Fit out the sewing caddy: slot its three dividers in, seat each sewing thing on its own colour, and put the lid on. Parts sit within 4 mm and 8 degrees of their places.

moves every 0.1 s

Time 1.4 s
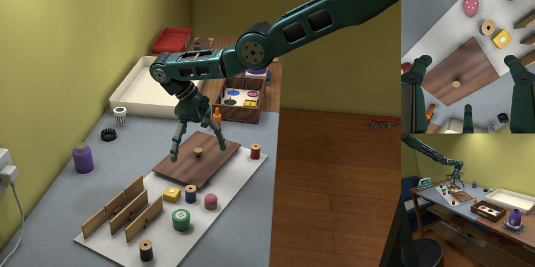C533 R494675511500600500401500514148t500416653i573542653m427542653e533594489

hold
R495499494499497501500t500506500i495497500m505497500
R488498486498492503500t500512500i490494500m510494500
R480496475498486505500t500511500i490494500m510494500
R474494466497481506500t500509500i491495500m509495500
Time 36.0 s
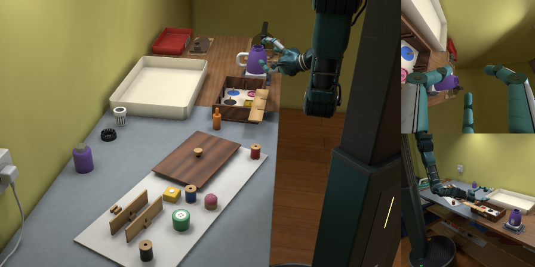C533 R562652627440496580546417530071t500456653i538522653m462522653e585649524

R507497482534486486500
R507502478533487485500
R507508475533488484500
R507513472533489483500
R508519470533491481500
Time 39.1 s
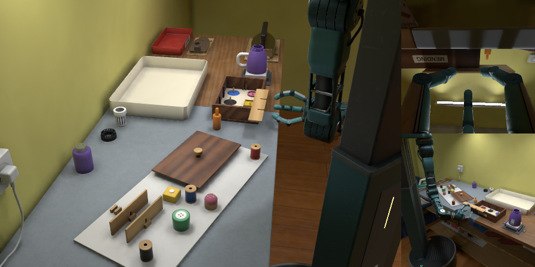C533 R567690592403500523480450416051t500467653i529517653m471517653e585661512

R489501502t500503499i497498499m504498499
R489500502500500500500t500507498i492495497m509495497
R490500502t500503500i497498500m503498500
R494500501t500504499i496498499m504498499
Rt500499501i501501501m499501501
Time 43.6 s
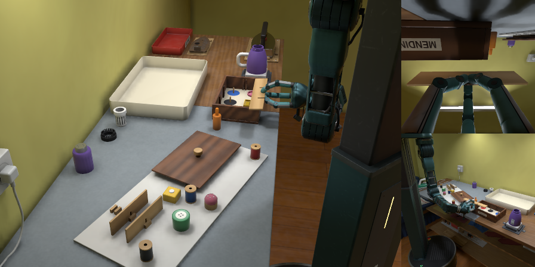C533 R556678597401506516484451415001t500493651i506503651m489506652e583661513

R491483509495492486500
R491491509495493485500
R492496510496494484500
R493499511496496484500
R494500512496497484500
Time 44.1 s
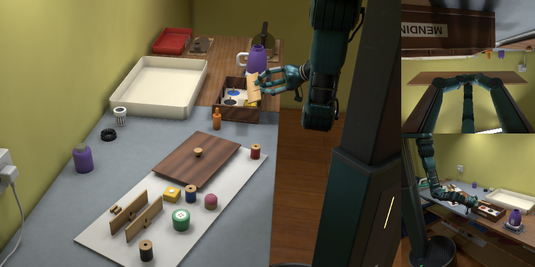C533 R552674602406535503479449417001t500493651i506503651m489506652e584659524

R495501512496497484500
R496502512496498483500
R496501513497499483500
R495500514498499483500
R495499515498500483500
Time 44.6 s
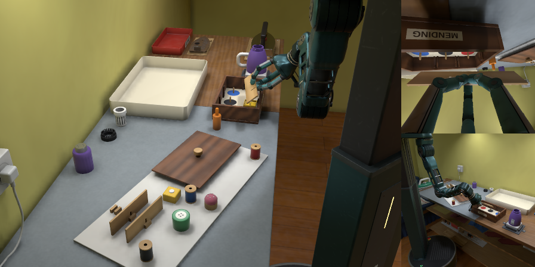C533 R550676609422562497466452419001t500493651i506503651m489506652e581655535

R496498515498501483500
R495497515498501483500
R494496514499502483500
R494494514499502483500
R493492513500502483500
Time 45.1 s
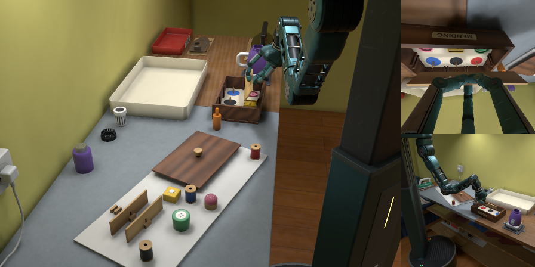C533 R547675617445584496450464421001t500493651i506503651m489506652e574649546

R491491512500503483500
R490491511501504483500
R489491511502504483500
R488492509502503483500
R487494506502503484500
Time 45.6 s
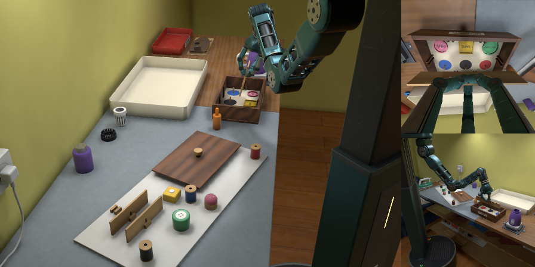C533 R543671622472596500437482424001t500493651i506503651m489506652e562643553

R487501504502503485500
R489509502502502487500
R494514500502501492500
R498515499
R500510499
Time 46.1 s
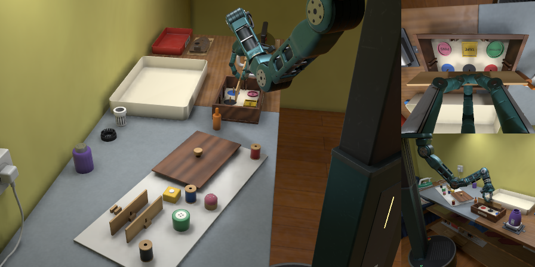C533 R539675624493600505432499426001t500493651i506503651m489506652e555642552

hold
hold
hold
R500499500500500499500
R500499500500500498500
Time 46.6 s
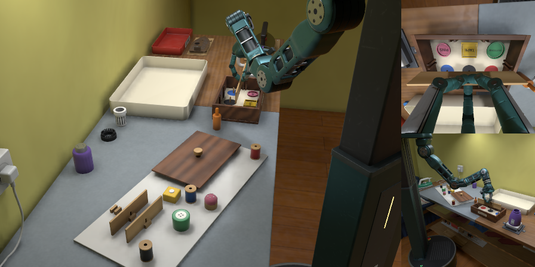C533 R539676624494600505432499426001t500493651i506503651m489506652e555642552

R500500500500500498500
R500503500
R500505500
R500506500
R500505498
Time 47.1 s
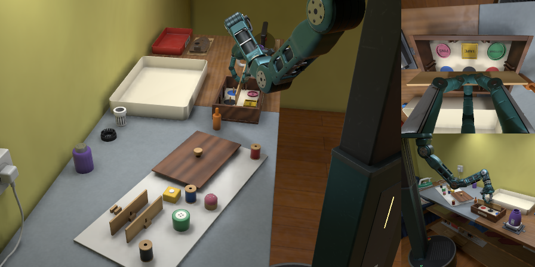C533 R539678624495600505432500426001t500493651i506503651m489506652e555642551

R500503497
R499503498499500500500
R500504500497500501500
R500504502496500501500
R500503502496500501500
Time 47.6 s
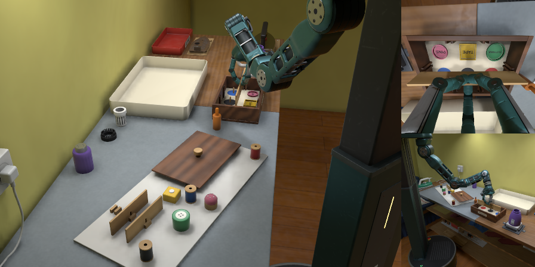C533 R539680624494600500432496426001t500493651i506503651m489506652e555641552

R500503501
R501504501
R500504500
R500503500
R500503500
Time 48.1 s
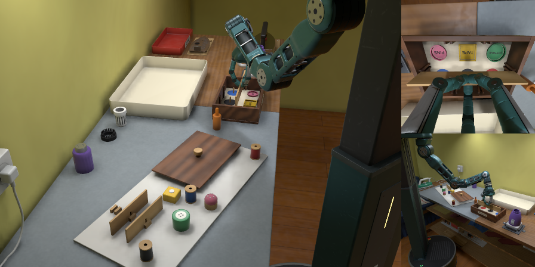C533 R539682624494600499432495427001t500493651i506503651m489506652e555641553

R500505500
R500506500
R500505500
R500505500
R500506500
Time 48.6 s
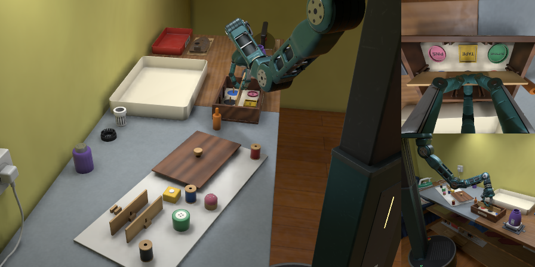C533 R539685624494600499432495427001t500493651i506503651m489506652e556641552

R500506500
R500505500
R500505500
R500506500
R500506499
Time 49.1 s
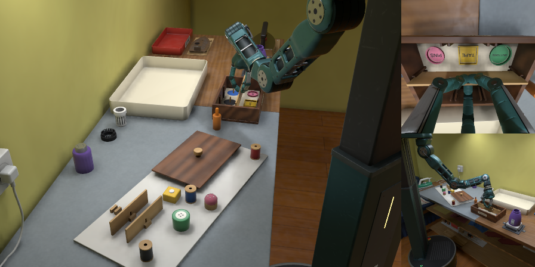C533 R539688624494600499432495427001t500493651i506503651m489506652e556642552

R500505499
R500505500
R500505500
R500506500
R500506500
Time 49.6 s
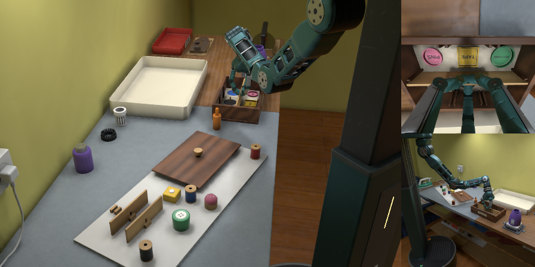C533 R539691624494600499432495427001t500493651i506503651m489506652e556642551

R500504500
R500502500
R500501500
R500501500
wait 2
Rt500512493i484491489m520489488
Rt500506496i490494493m514492492
R500500500t500497499i501501498m504498497
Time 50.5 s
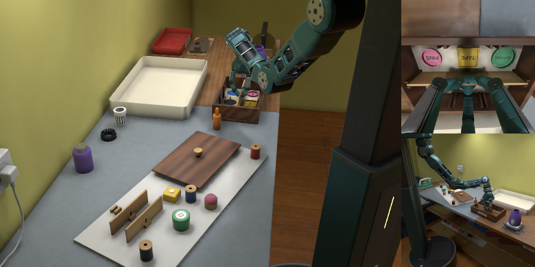C533 R539692624494600499432495427002t500493651i506504651m489506653e556643551

Rt500491501i508505501m497502500
Rt500490502i509505502m497502500
Rt500491502i508505502m497502500
R500498500t500497501i504502501
R500492500i501500500m499500500
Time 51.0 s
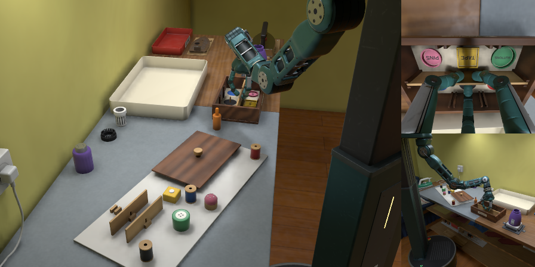C533 R539692624494600499432495427019t500482653i515509652m485509652e556643551

R500485501t500502500
R500482500
R500483500
R500490500
hold
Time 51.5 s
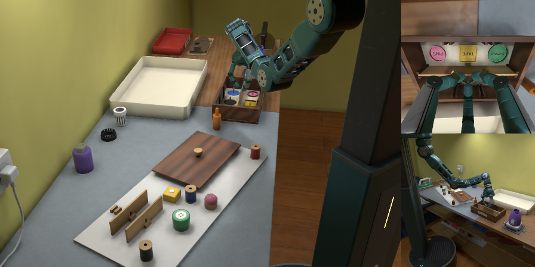C533 R539684624494600499432495427018t500484653i515509652m485509652e556642552

hold
R493493498500498500500t500496500i502501500m497501500
R485487495500496500500t500494500i504502500m496502500
R471489489500493499500
R459494484500490499500t500498500
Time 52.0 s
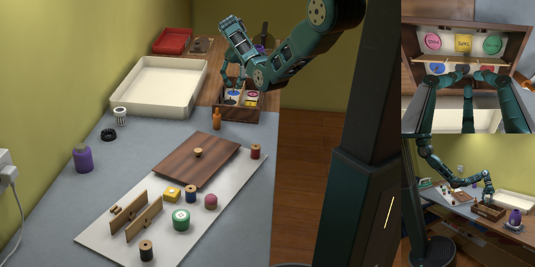C533 R532681621495600499437496423026t500478653i518510652m482510652e552641552

R453497480500488500500
R452499477500487500500
R453501475500487500500
R454501473500488500500
R456500471500488500500
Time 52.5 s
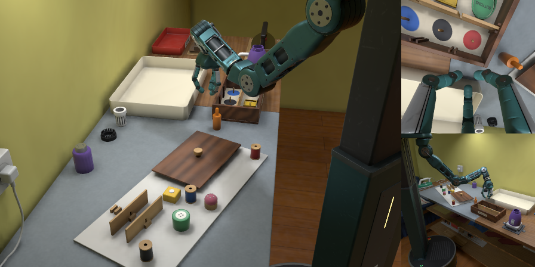C533 R507680608496600498457496410027t500478653i519511652m481511652e542641545

R457499469500487500500
R458500467500487500500
R460500465500487500500
R462500463500488500500
R463500461500488500500
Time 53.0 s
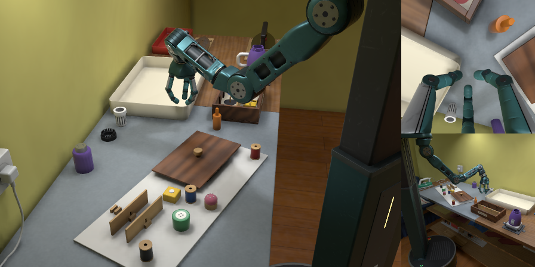C533 R482680587497600498482497402027t500478653i519511652m481511652e533641535

R465500459499487500500
R467500458499487500500
R469500457500487500500
R471500456500488500500
R474500454500488500500
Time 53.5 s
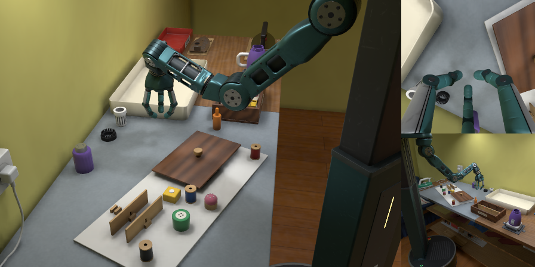C533 R466680566499600497503497400027t500478653i519511652m481511652e526641524

R476500453500487500500
R478500452500487500500
R479500451500488500500
R482500450500488500500
R484500449500487500500
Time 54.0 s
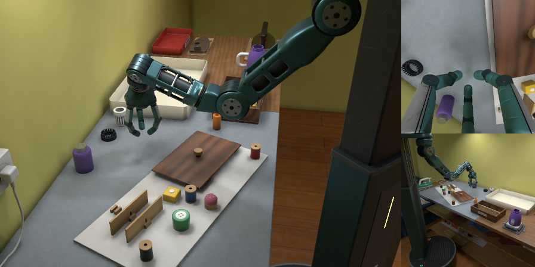C533 R454680537500600498529498404027t500478653i519511652m481511652e522641512

R487500448500487500500
R489499448500487500500
R491499448499488500500
R493500448499488500500
R496500447500487500500
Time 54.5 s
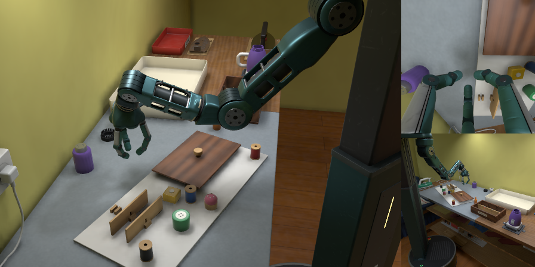C533 R449680508501600498552498414027t500478653i519511652m481511652e521640499

R499500446500487501500
R502500447500488501500
R504500447500488500500
R506499447500487500500
R508499448500487500500
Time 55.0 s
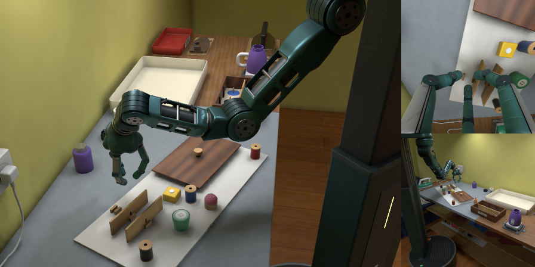C533 R450680481500600499569499428027t500478653i519511652m481511652e523641486

R510501448500487500500
R512502449500488500500
R514505453500489500500
R514510458499490500500
R511515471499492500500
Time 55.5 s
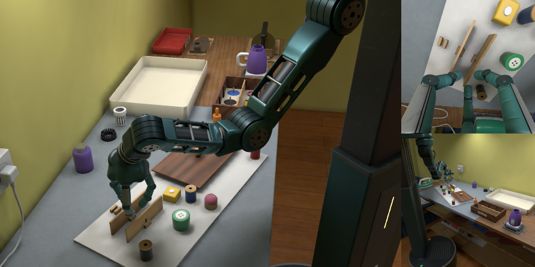C533 R458683453500600500584500446027t500478653i519511652m481511652e528641475

R506516485500496500500
R503511495
hold
hold
hold
R500507501
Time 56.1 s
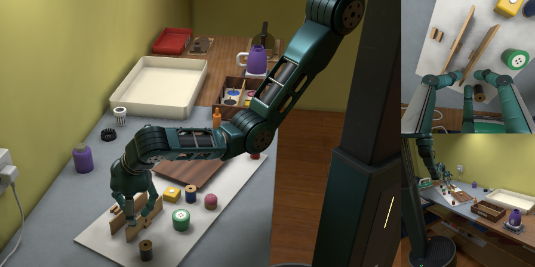C533 R459687451500600500585500448027t500478653i519511652m481511652e530642474

R500513501
R500514501
R500511501
R500506500
R500502500
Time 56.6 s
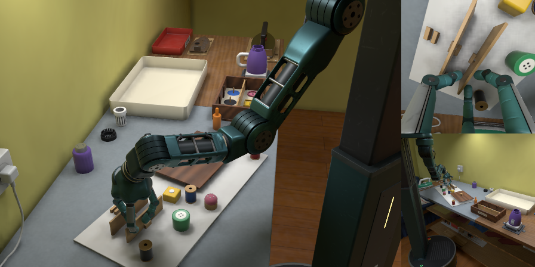C533 R459693451500600500585500447027t500478653i519511652m481511652e531643474

hold
R500500500500499500500
hold
hold
Rt500503500i498499500m502499500
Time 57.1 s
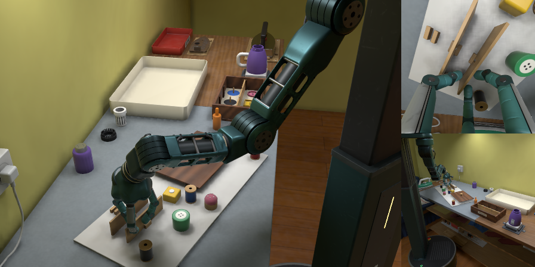C533 R459693451500600500586500448027t500478653i519511652m481511652e531643475

Rt500505500i496498500m504498500
Rt500505500i496498500
Rt500505500i496497500m504498500
Rt500505500i496497500m504498500
Rt500505500i496497500m504498500
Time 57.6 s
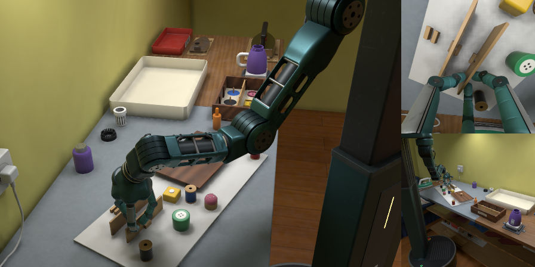C533 R459693451500600500586500448015t500486653i514508653m486508653e531643475

Rt500505500i495497500m504497500
Rt500501500i495497500m505497500
Ri495497499m500500499
Rt500507497i493496496m506496496
Rt500514493i487493491m513493491
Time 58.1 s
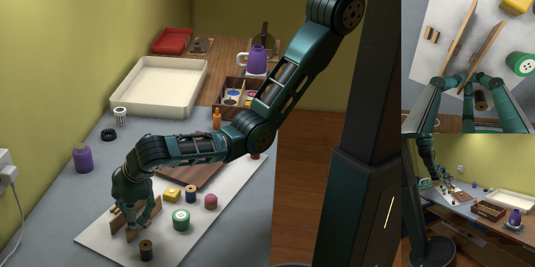C533 R459693451500600500586500448006t500488653i508505652m490506651e531643475

Rt500518490i483490487m518490488
Ri485491489m515491490
Ri486492491m513492492
Ri487492491m512492492
Ri487492491
hold
R500498500
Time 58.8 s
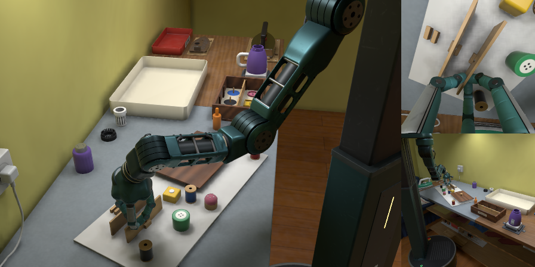C533 R459693451500600500586500448002t500488653i507504651m493504650e531643475

R500490500t500518490i488492491m512492492
R500479502i488491491m511492492
R497469508500502500500i488491492m511492493
R494463516500504500500i488491492m511492493
R490468530500506500500i488491492m511492493
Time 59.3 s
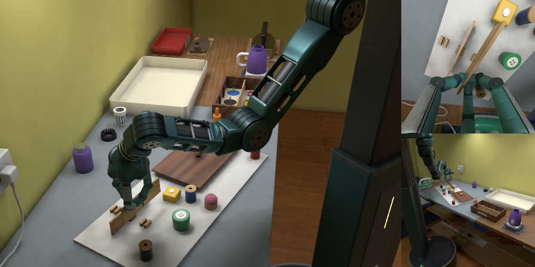C533 R457679456500600500583500445002t500488653i506504651m493504650e528641475

R487477543501508500500i488491492m511491493
R486486550501509500500i488491492m511491493
R488492553501509500500i489491492m510491493
R491496553501510499500t500519489i489490491m510491492
R493498554502510499500i489490491m510491492
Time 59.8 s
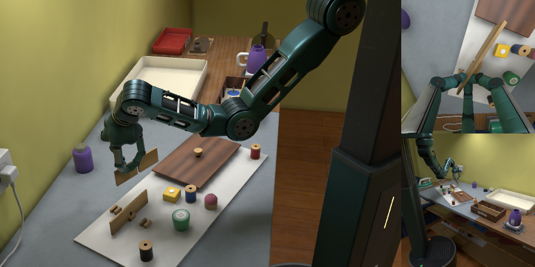C533 R451673484501600501572500431002t500488653i506504651m493504650e523640486

R496500554502510500500i489490492m510491493
R498501554501510500500i489490492m510491493
R501500554501510500500i489490492m510491493
R503500554501510500500i490490492m509490493
R506500554502510500500i490490492m509490493
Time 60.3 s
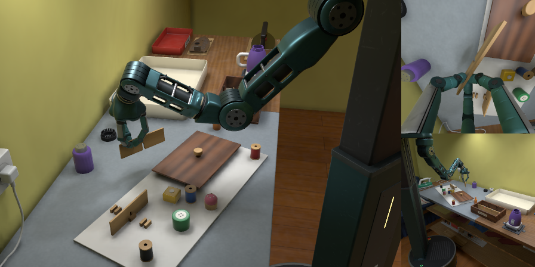C533 R450673514501600502558501418002t500488653i506504651m493504650e521641498

R508500553502510500500i490490492m509490493
R510500553501509499500i490489492m509490494
R513500552501509499500i490489492m509490494
R515499552501510500500i490489492m509490493
R518500551501510500500t500520488i490489492m508490493
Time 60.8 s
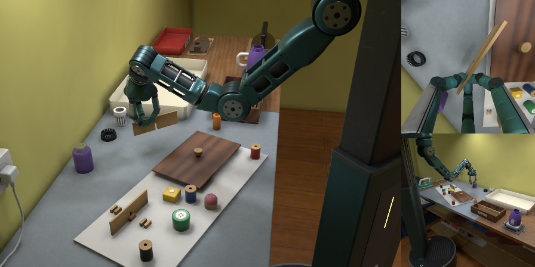C533 R456673540503600504544502410002t500488653i506504651m493504651e523641511

R521500550502510499500i491489492m508490493
R523500549502510499500i491489492m508490493
R525500548501510499500i491489492m508490493
R527500547501510499500i491489492m508490494
R529500545501510499500i491489493m508490494
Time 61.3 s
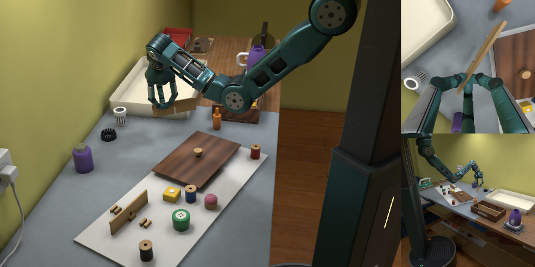C533 R471673569505600505524503403002t500488653i506504651m493504650e527642523

R532500544501510499500i491489493m508490494
R534500542501510499500i492489493m507490494
R535500541501510499500i492489493m507490494
R537500539501510499500i492489493m507490494
R539500537501510499500i492489493m507490495
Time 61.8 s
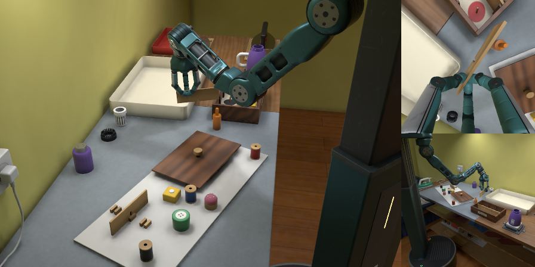C533 R490674592507600504505504400002t500488653i507504651m493504650e534642534

R541499535501510499500t500521488i492489493m507490495
R542499534501510499500i492489493m507490495
R544500531501510499500i492489493m507490494
R545501529501510499500i492489493m507490494
R544502526501510499500i492489493m506490494
